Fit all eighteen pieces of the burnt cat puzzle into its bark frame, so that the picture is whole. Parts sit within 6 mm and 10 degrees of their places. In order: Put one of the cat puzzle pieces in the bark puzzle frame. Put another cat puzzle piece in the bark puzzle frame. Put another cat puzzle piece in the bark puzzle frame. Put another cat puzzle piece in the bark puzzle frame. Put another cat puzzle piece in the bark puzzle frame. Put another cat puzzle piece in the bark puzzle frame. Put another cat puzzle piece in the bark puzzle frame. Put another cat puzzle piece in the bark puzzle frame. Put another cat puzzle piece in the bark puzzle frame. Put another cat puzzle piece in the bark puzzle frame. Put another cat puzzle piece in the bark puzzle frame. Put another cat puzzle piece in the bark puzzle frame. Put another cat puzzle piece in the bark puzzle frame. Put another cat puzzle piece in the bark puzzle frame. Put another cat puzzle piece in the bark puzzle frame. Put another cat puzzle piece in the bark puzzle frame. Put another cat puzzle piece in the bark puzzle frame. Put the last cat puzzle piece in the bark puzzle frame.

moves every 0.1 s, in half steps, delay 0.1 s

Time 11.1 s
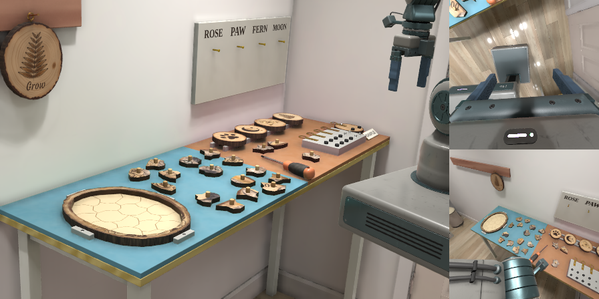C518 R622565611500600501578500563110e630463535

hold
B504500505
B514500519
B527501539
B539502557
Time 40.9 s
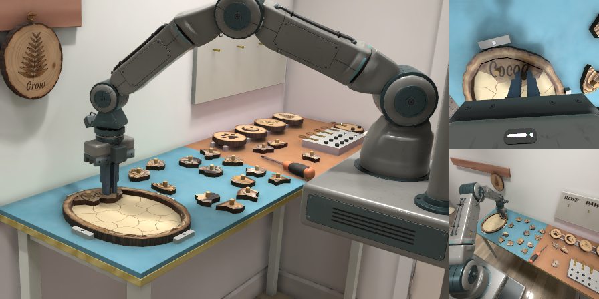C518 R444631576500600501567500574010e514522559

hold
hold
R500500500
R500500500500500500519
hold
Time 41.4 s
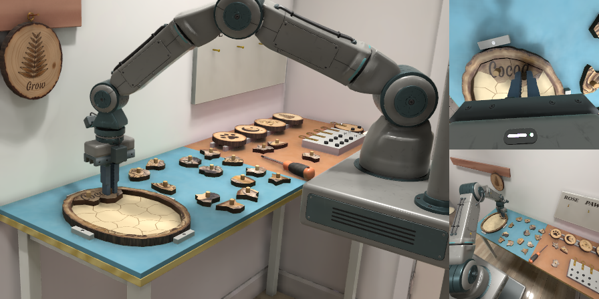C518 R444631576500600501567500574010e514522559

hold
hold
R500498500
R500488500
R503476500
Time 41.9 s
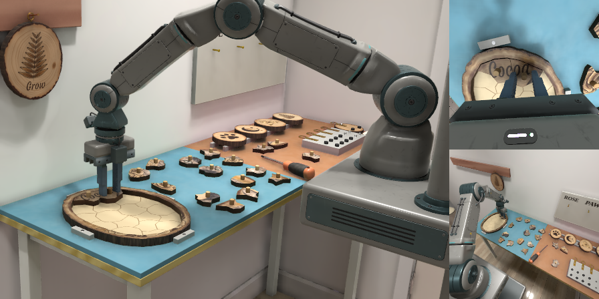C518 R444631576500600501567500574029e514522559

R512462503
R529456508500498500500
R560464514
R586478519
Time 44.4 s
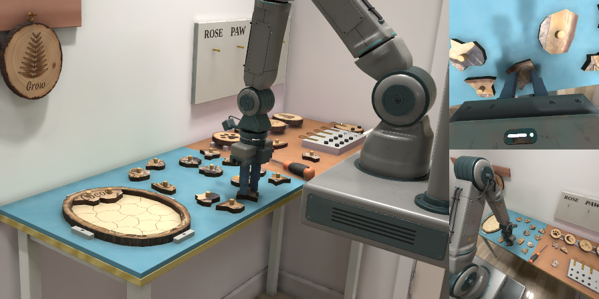C518 R527633594499600501565500576029e543489583

hold
hold
R498500501
R498488501
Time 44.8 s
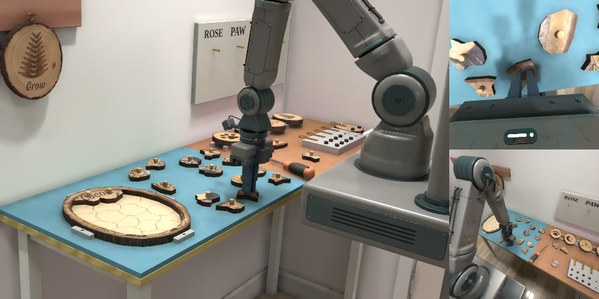C518 R527633594499600501565500576010e544489582

R498472501
R496450498500498500500
R488438494500496500500
R466444486500490500500
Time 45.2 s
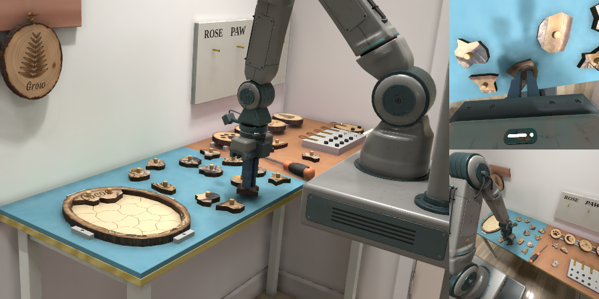C518 R527628594499600501565500576010e547485580

R441460478500486500500
R416480467502482499500
R399492460500482500500
R391500456500484500500
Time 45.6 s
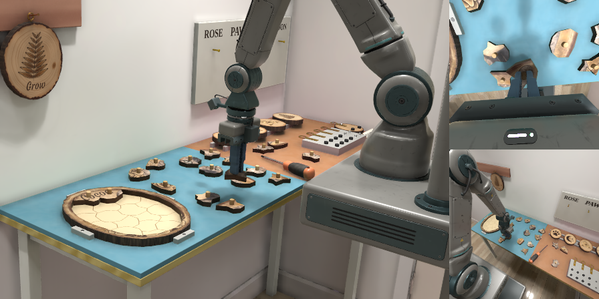C518 R516619590499600501558499581010e549481571

R388502456500484500500
R388502456500484500500
R390500455498482501500
R391500456498482501500
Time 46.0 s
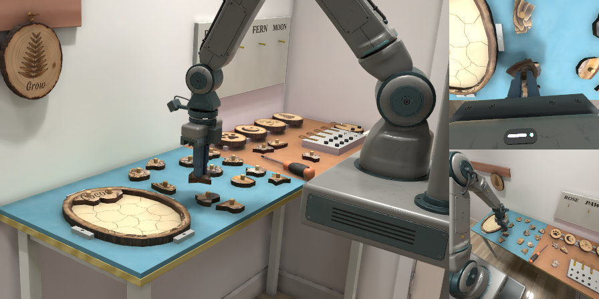C518 R494619581500600501548499588010e539487565

R391502456500484500500
R390502457500484500500
R390502457500484500500
R390500457500482503500
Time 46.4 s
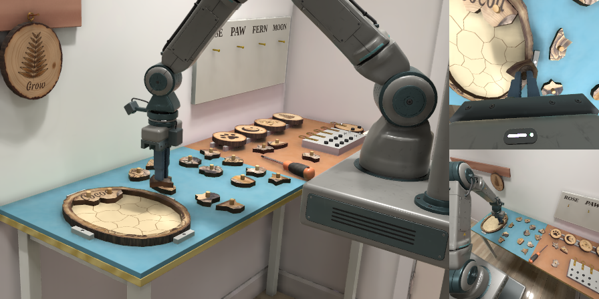C518 R471619573500600501538499593010e530496560

R391502456500482503500
R391510456498484501500
R394518459500484500500
R409528465500484500500
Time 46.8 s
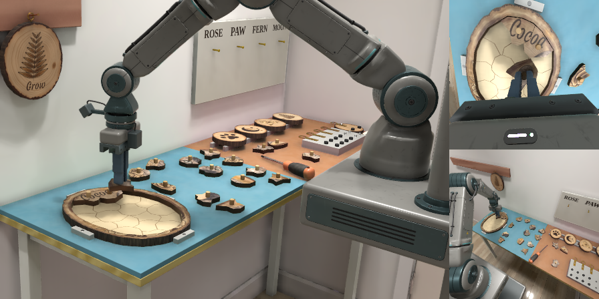C518 R449620564500600501526499597010e520509557

R428534470500484503500
R454530483500486503500
R475520491500490503500
R490508497
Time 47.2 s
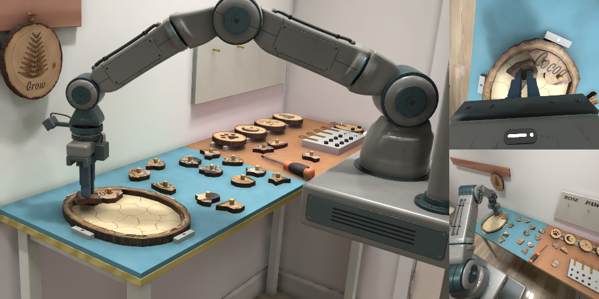C518 R434626558500600501515499599010e512526555

hold
R500500500500500500500
hold
hold
hold
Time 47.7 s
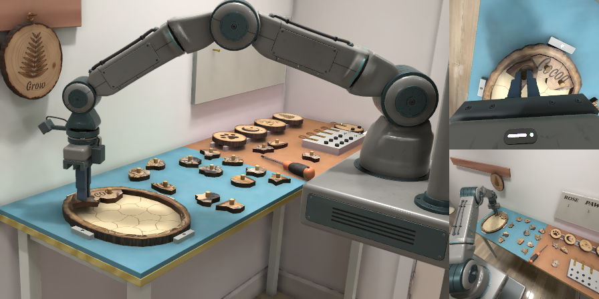C518 R433627558499600501513499599010e511528554

R501502502500498500500
R500506500
R500510500
R500510500
R500510500
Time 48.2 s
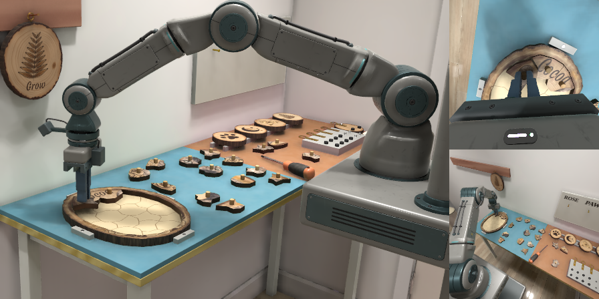C518 R433628558499600501512499599010e511529555

R500512503500502500500
R498512501
R498510501
R498506501
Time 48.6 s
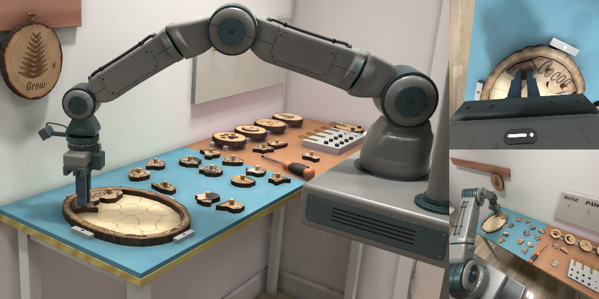C518 R433631558499600501513499599010e510530555

hold
hold
R501502502500500500519
hold
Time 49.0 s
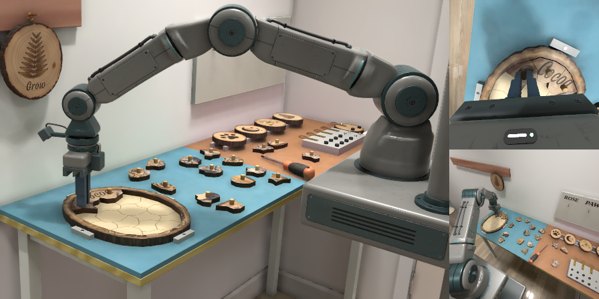C518 R432631558499600501513499599010e510531555

hold
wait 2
R500492500
R500480500
R507466502
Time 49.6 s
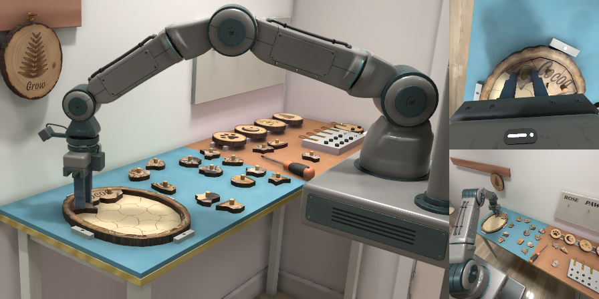C518 R433631558499600501513499599029e510531555

R521456507
R546458517
R572470527500498500500
R595484537
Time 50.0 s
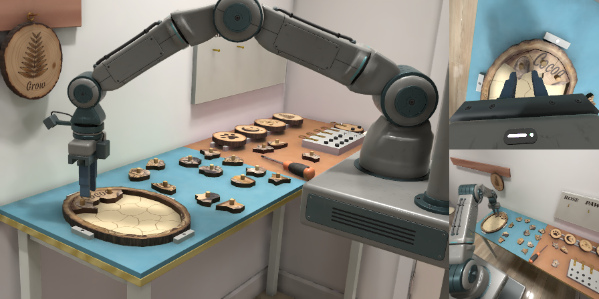C518 R437623559499600501513499599029e514522555

R608492540
R615496542
R615498542500498497500
R613500543
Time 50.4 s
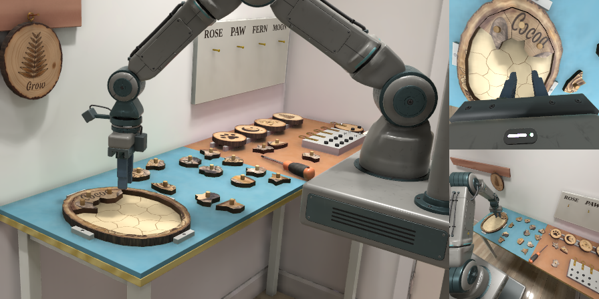C518 R457621567499600501513499599029e523505560

R613500543
R616502543500498500500
R615504542
R605514539
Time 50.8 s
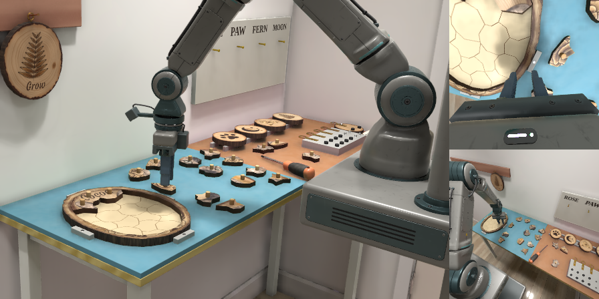C518 R481622576499600501511499599029e533493565

R591528535
R568540525
R544546516500498500500
R522540508
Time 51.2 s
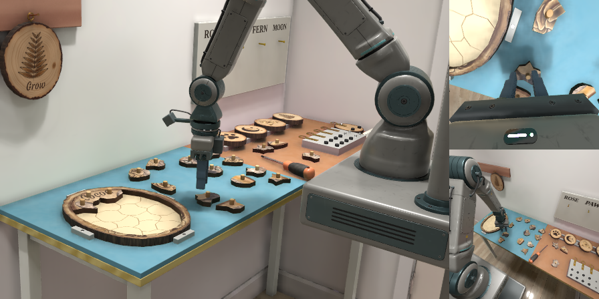C518 R499627582499600501511499599029e538490571

R508530504
R501516502
R500506500
hold
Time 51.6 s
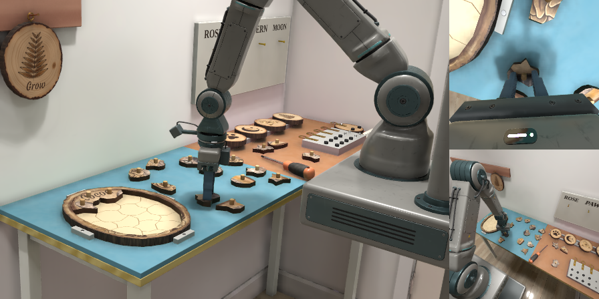C518 R502633584499600501510499600029e535494574

hold
R500500500500500500472
hold
hold
hold
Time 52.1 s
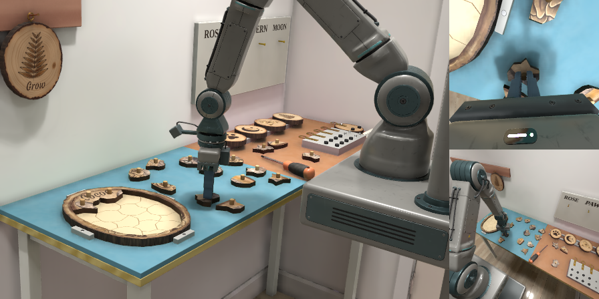C518 R502633583499600501510499600010e535494574

R500498500
R500486500
R497470500
R494450499500502500500
R486440496500506500500
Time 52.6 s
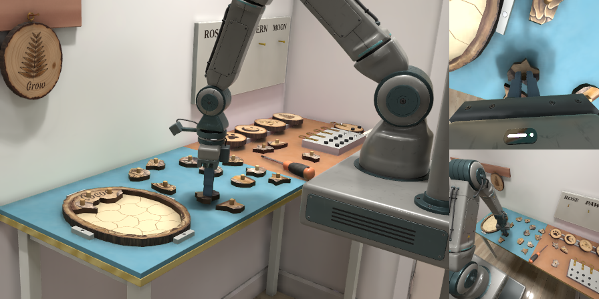C518 R502630583499600501510499600010e537492573

R467446488500514500500
R444462478500520497500
R418482471500524497500
R403494465500524500500e456530458
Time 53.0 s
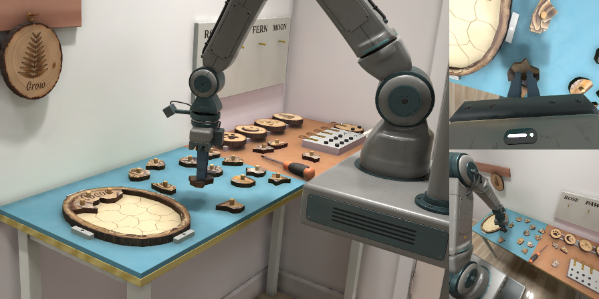C518 R496620581499600501518499598010e541487569

R396500462501524502500
R396500460501524502500
R398502461500524500500
R397504464498524501500
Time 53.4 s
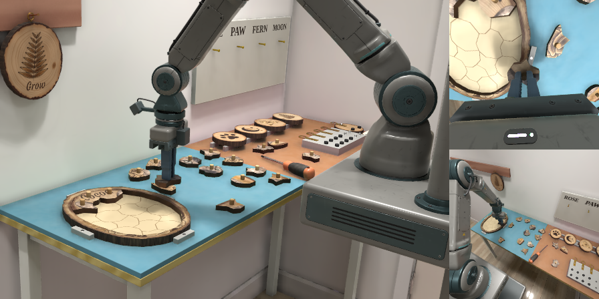C518 R476619574500600501535499594010e531494560

R396512462498524501500
R402520463501524502500
R417530469501524502500
R435534475500522503500
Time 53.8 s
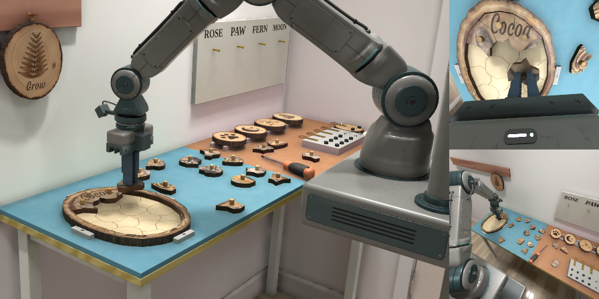C518 R455621566500600501550499587010e521507554

R460530485498518501500
R479520493500512500500
hold
hold
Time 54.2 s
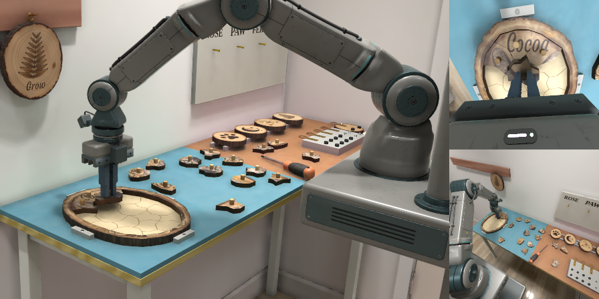C518 R445627563500600501561499579010e515517551

hold
hold
R500500500500502500500
R500502500
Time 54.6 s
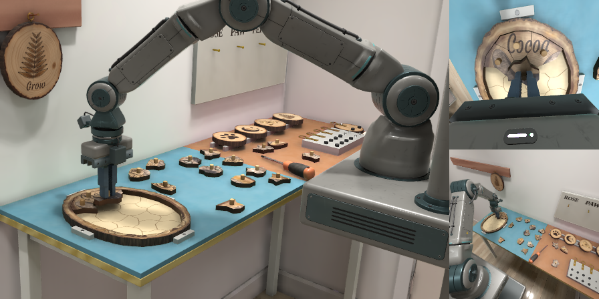C518 R445627563500600501561499579010e515517551

R500502500500504500500
R500504500
R500508500
R500512500
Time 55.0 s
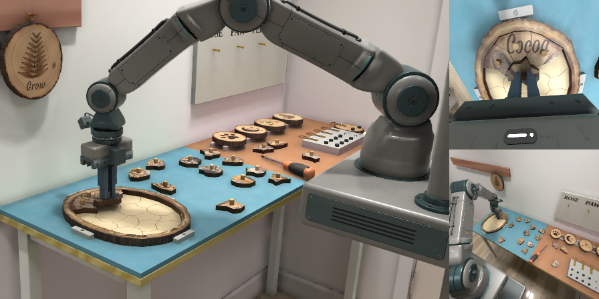C518 R445628563500600501563499578010e515518551

R500512500
R498512501500502500500
R500512503
R500510503
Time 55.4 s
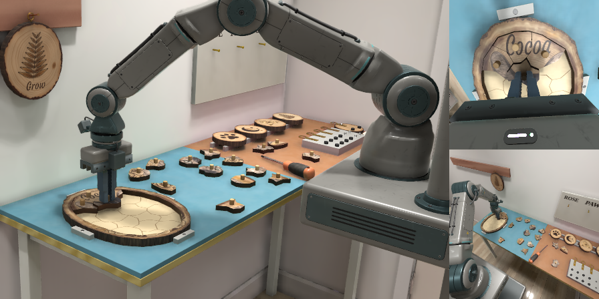C518 R445630563500600501564499577010e514519551

hold
R500502500
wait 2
R500502500500500500519
hold
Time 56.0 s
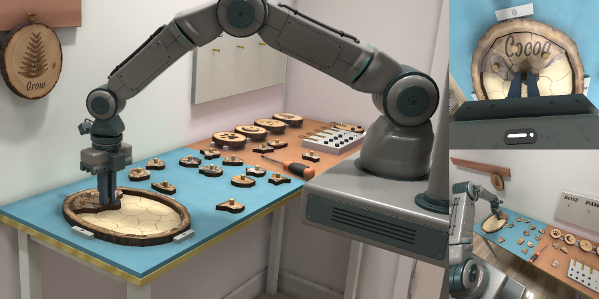C518 R445631563500600501564499577010e514520551

hold
hold
R500496500
R500486500
R504470505500498500500
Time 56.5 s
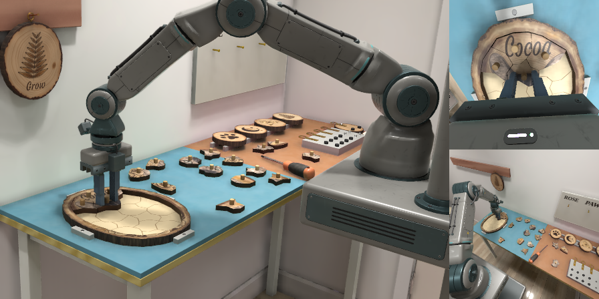C518 R445631563500600501564500577029e514520551

R510456515500496500500
R517454535500496500500
R531466562500494500500
R544480585500494500500
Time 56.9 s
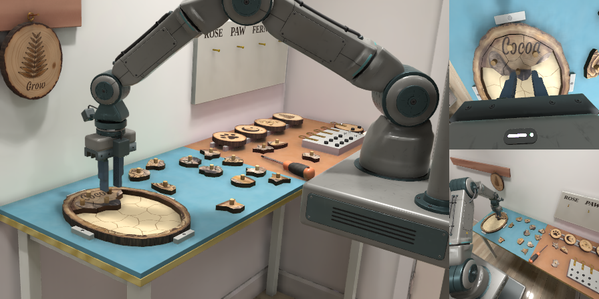C518 R447623567500600501562499579029e517514553

R551490600500494500500
R555496605500494500500
R556500606
R557500608500496500500
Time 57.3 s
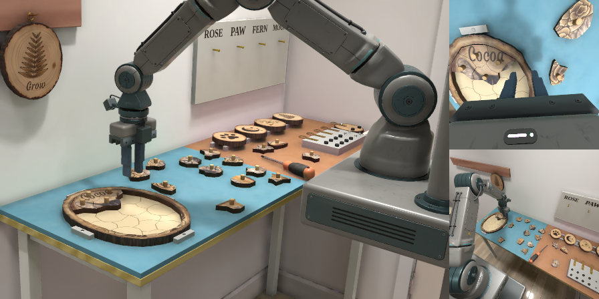C518 R458621587500600501558500581029e522508564

R557500608500494500500
R556500606500494500500
R553498606500494500500
R556500606500494500500
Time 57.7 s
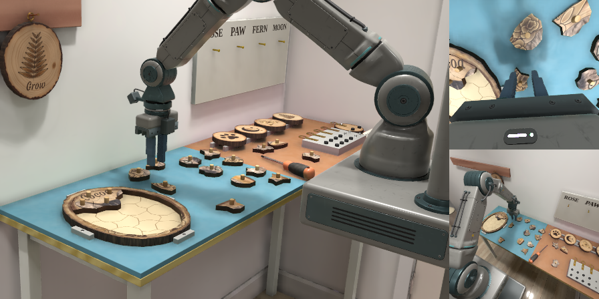C518 R469621609499600501555500583029e527504577

R557500608
R557500608500496500500
R554500607500494500500
R556500606500494500500
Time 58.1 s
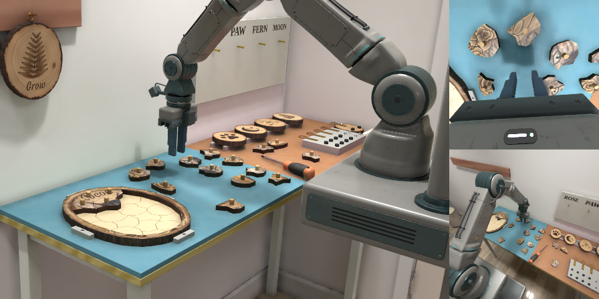C518 R481621631499600501552500585029e533504590

R556500606500494500500
R556502606
R554506607500496500500
R552514601500494500500
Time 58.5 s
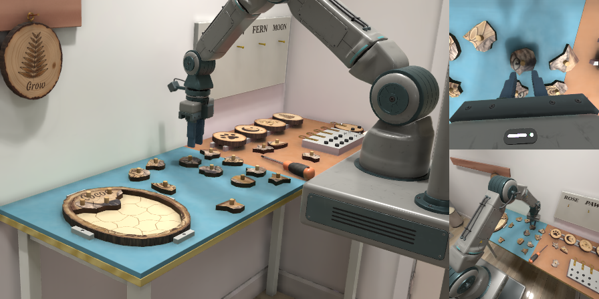C518 R493621652499600500549500587029e540506603

R546524591500494500500
R537536570500494500500
R524544547502494499500
R513544526
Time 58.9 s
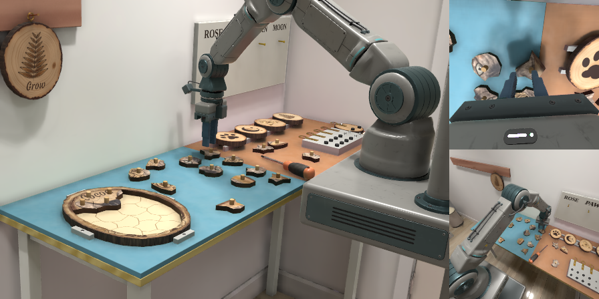C518 R502627669500600500545500589029e545514614

R505534509501496502500
R501520502
hold
hold
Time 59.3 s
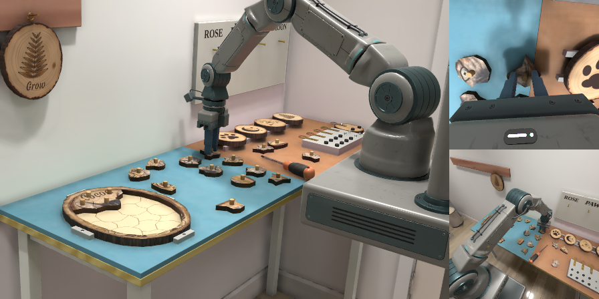C518 R503633671499600501543500590029e545519617

R500502500499500498472
hold
R499502498500500500500
hold
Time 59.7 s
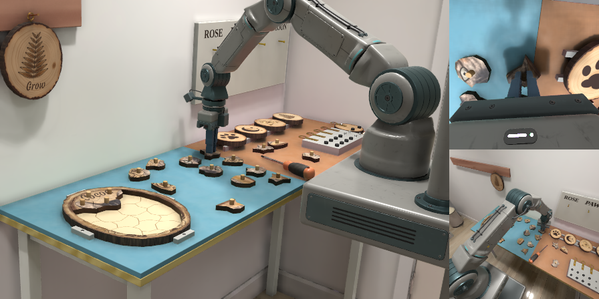C518 R503633671500600500543500590010e545519618

R499498498
R500486500
R499468498
R498446494500502500500
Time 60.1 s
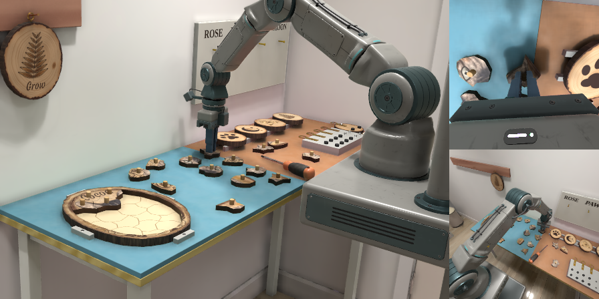C518 R502631671500600501543500590010e545518617

R492440483500504500500
R483448462500506500500
R472466438499508498500
R460484417499510498500
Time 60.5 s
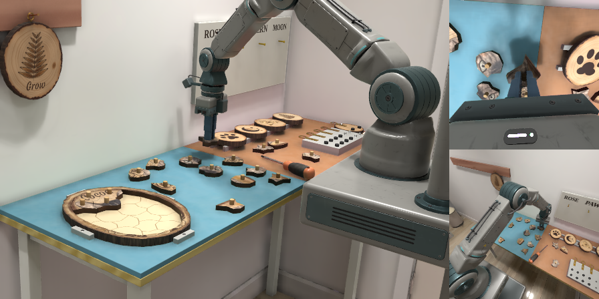C518 R500621666499600501546500589010e546511613

R453494405500510500500
R451500399500508500500e465478436
R453498399500508500500
R452500400500510500500
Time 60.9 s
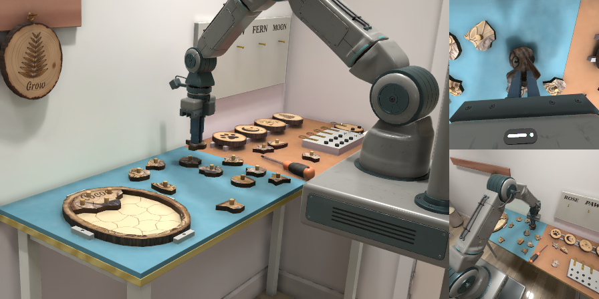C518 R491619647500600501552500586010e540505602

R453500399500510500500
R453500399499510498500
R452498400499510498500
R452500400500510500500
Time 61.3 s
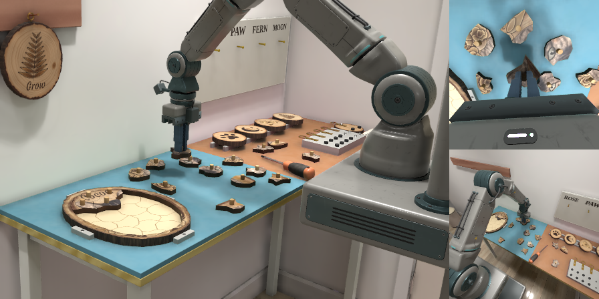C518 R481619627500600500558500582010e534502589

R452500400500510500500
R453500399500508500500
R452500400500508500500
R452500400500510500500
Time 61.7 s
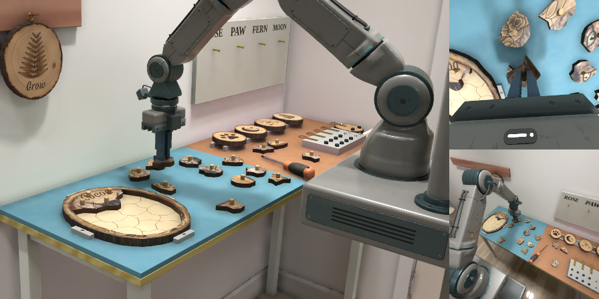C518 R471619606500600501563500578010e529502577

R453504402500510500500
R453510402500510500500
R457520407498510501500
R464530422498510501500
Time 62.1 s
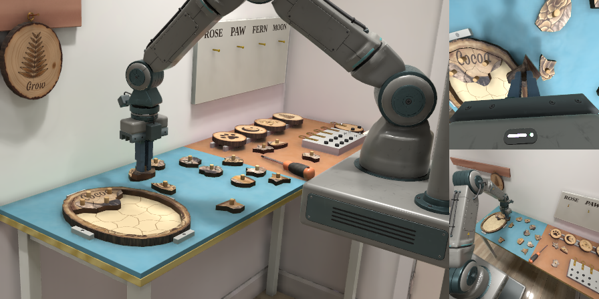C518 R461621587500600501568499573010e524504565

R472532443500508500500
R484526467500506500500
R492516483500504500500
R499508496
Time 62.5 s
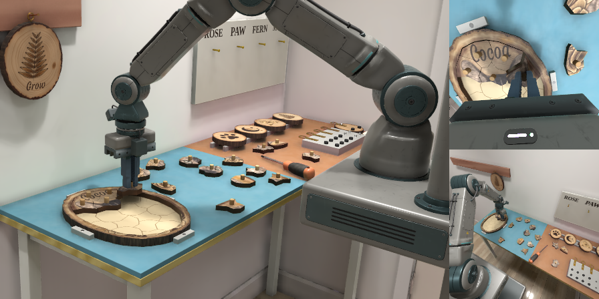C518 R456626576500600501572500569010e520510558

hold
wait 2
R498502501
R497504500501498502500
R499508498
